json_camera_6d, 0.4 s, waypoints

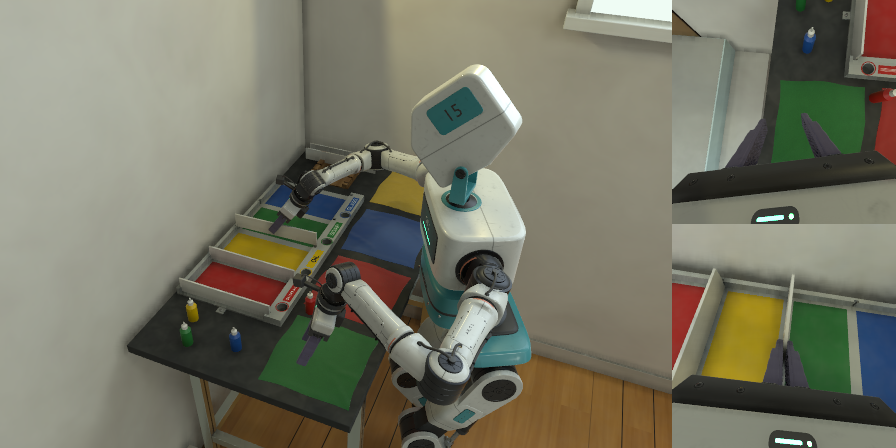R -205 13 1949, -52 54 66, 38 -55 74, 5. L -74 304 1427, -35 72 59, 13 -59 80, 64. Base. Camera 2058, 1 -80 -60
{"right": {"position": [-0.205, 0.013, 1.949], "rotation": [-0.763, -0.641, -0.081, 0.383, -0.549, 0.743], "gripper": 0.005}, "left": {"position": [-0.074, 0.304, 1.427], "rotation": [-0.928, -0.357, -0.109, 0.133, -0.589, 0.797], "gripper": 0.064}, "base": [0.000, 0.000, 0.000]}

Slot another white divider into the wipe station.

{"right": {"position": [-0.207, 0.015, 1.951], "rotation": [-0.763, -0.642, -0.081, 0.383, -0.549, 0.743], "gripper": 0.000}, "left": {"position": [-0.074, 0.303, 1.427], "rotation": [-0.927, -0.358, -0.109, 0.134, -0.589, 0.797], "gripper": 0.064}, "base": [0.000, 0.000, 0.000]}
